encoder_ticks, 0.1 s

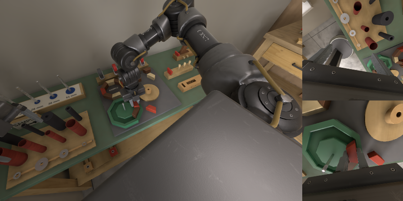R joints 98 30 -114 119 -69 -4 8, 443 -209 925, 0 0 -100, -19 -98 0, 24. L joints 125 26 -112 123 -68 23 -138, 440 180 1110, 0 0 -100, 61 -80 0, 110. Torso joints 778. Camera 106 -46 1463, 45 -37 -82, -64 -77 0
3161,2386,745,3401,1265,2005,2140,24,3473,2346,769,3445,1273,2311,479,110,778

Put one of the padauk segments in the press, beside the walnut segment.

3149,2385,742,3394,1270,1994,2135,0,3473,2346,769,3445,1273,2311,479,110,778
